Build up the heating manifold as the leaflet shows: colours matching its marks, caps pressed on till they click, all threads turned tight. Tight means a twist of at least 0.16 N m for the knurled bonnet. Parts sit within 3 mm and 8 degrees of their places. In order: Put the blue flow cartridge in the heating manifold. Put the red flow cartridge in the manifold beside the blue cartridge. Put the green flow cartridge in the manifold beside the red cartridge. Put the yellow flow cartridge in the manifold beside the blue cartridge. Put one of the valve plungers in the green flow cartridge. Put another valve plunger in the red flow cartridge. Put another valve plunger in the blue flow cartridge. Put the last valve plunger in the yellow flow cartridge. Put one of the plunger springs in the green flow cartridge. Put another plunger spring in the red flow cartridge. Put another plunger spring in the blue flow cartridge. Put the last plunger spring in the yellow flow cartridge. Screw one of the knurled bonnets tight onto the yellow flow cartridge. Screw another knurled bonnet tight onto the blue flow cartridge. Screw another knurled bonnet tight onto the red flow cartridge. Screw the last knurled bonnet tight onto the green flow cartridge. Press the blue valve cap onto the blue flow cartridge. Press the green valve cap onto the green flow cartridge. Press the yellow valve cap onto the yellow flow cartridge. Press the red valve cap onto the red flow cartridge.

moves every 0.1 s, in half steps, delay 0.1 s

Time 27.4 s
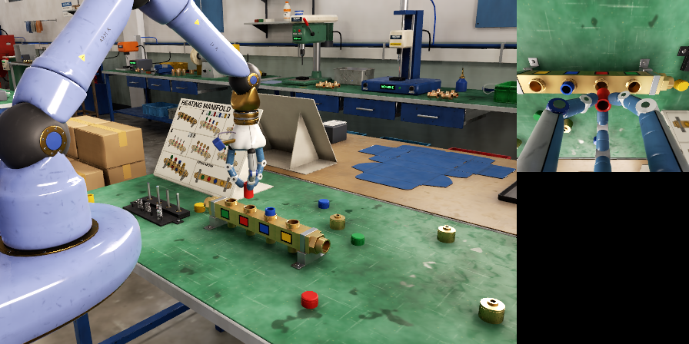C517 R492590517500600500472500596018t500484646i515509646m485508646e440478479

Rt500512494i487491492m516492491
R500500500
hold
hold
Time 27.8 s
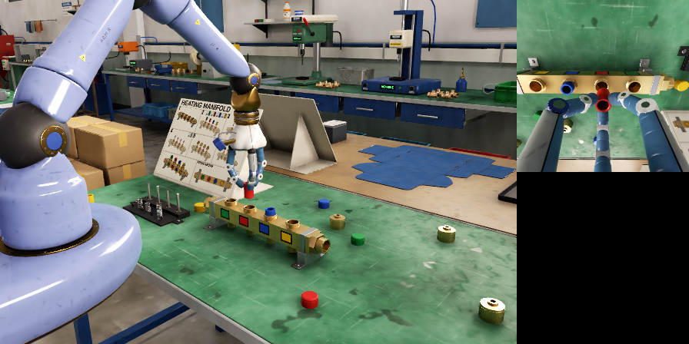C517 R492589517500600500472500596018t500484646i515509646m485509646e440478479

R501508498
R502518496
R501516498
R500508500
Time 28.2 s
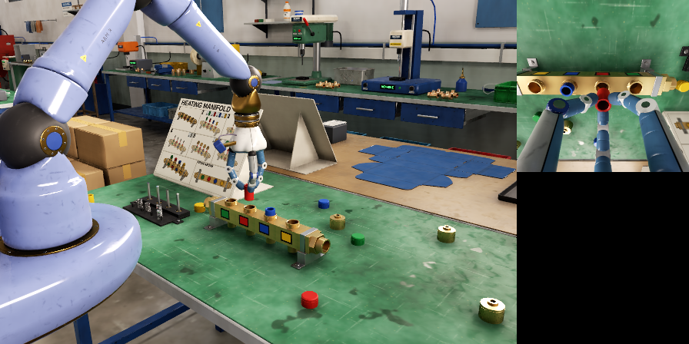C517 R492591517500600500472500596018t500484646i515509646m486509646e440479479

hold
hold
R500500500
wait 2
R501502498
R501506498
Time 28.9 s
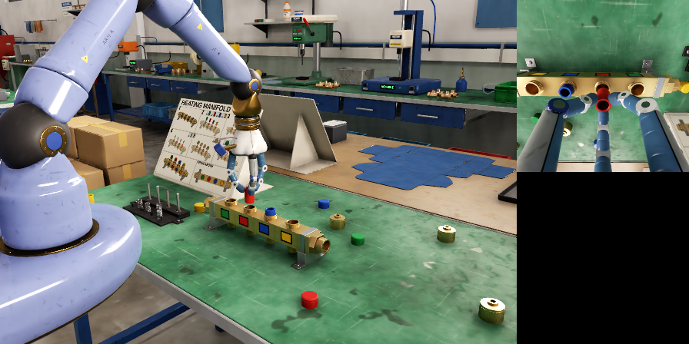C517 R492593517500600500472500596018t500484646i515509646m486509646e441479479

R501508498i486491492m514491492
R501508498
R500510500
R500510500
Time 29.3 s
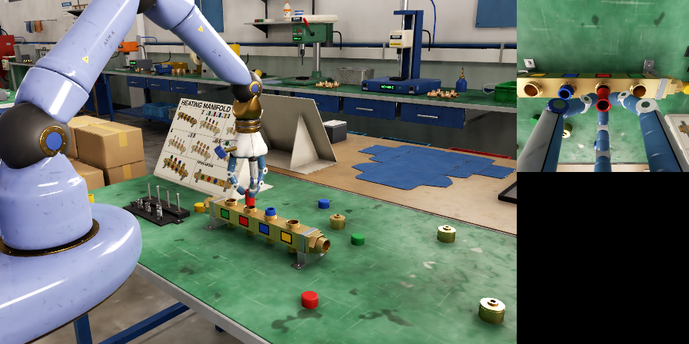C517 R492594517500600500472500596018t500484646i515509646m485508646e442480480

R500510500
R498510499
R498510499
R501512498
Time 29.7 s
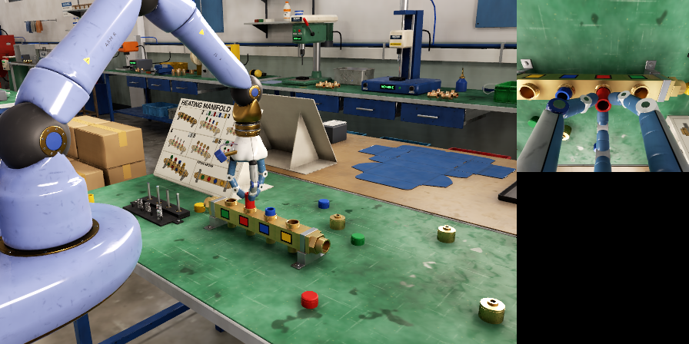C517 R492596517500600500472500596018t500484646i515509646m485508646e442481481

R501510498
R500508500
R500510500
R500510500
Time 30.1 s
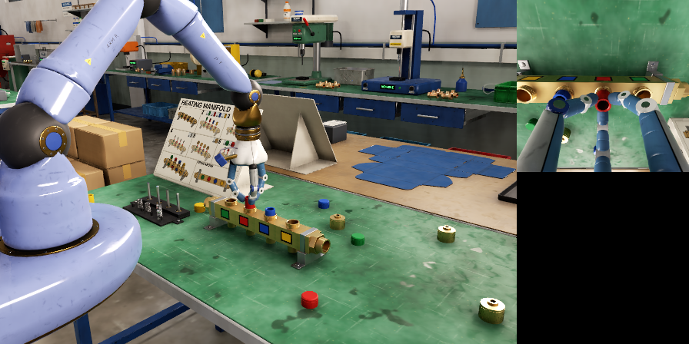C517 R492599517500600500472500596018t500484646i515509646m485508646e443482481

R500510500
R500510500
R500510500
R500510500
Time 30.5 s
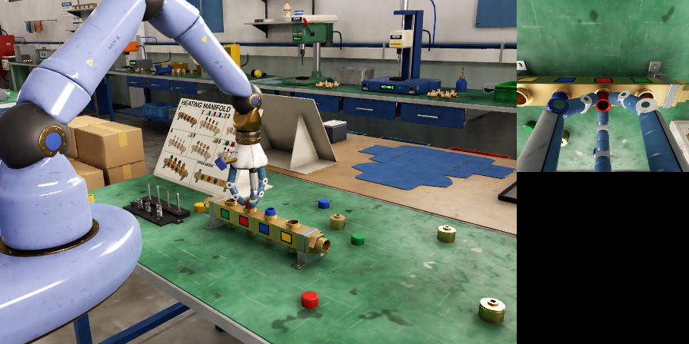C517 R492601517500600500472500596018t500484646i515509646m485508646e444483482

R500508500
R500500500
hold
hold
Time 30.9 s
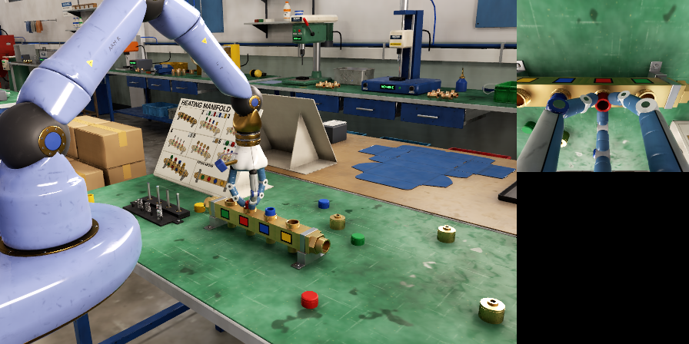C517 R492602517500600500472500596018t500483646i515508646m485508646e444483482

hold
R500500500
hold
Rt500506497i493496497m507496497
R500498500t500499500i499500500m501500500
R500496500i501500500m499500500
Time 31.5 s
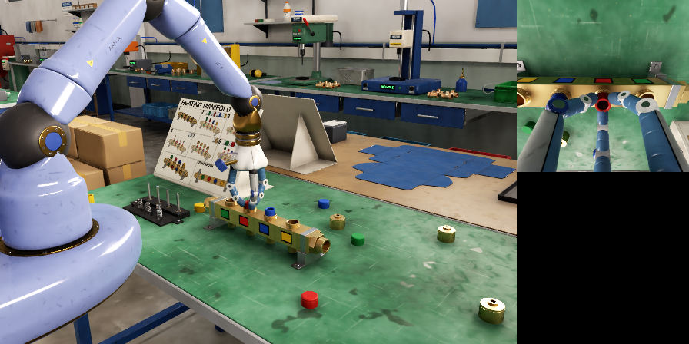C517 R492602517500600500472500596019t500483646i516509646m485508646e444483482

R500496500t500499500i501501500m499501500
R500490500t500498499i502501499m499501499
R498482499t500498500m498501500
R493470501t500493500i506503500m494503500
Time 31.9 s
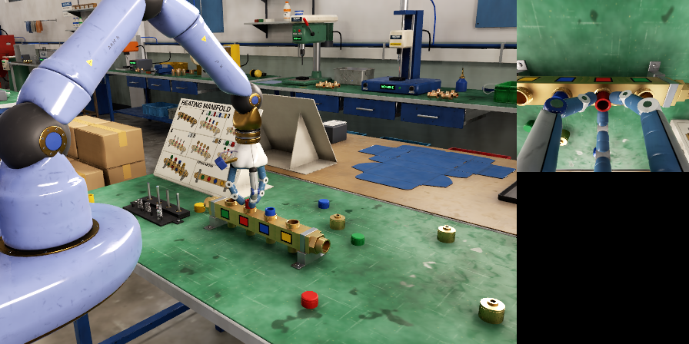C517 R492600517500600500472500596023t500480646i517510646m483510646e444483482

R481458506i505503501
R459456512t500495500m495503500
R434470521
R415486527i501501500
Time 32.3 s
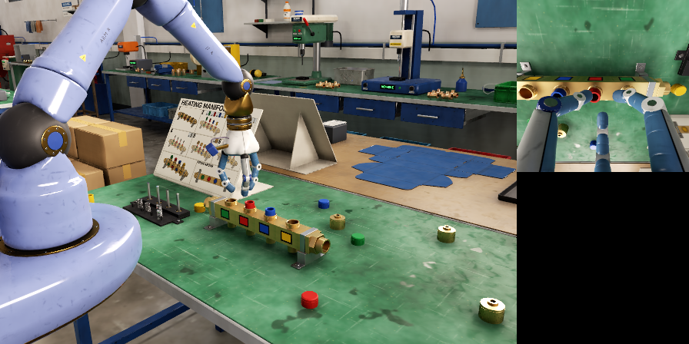C517 R485592519500600500472500596036t500474646i522513646m477513646e439478479

R404500530
R401506531
R401508531
R399508531
